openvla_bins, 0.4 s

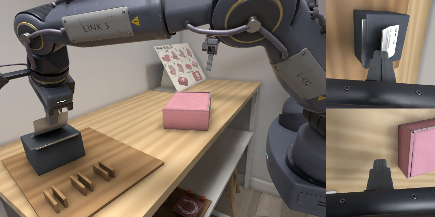R 214 -190 936, -14 98 10, -27 6 -96, 0. L -265 23 477, -32 70 64, -63 -66 40, 0. Base. Camera 303, -6 -94 -33

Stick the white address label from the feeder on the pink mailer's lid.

128 128 128 128 128 128 0 139 74 139 127 119 127 0 128 128 128
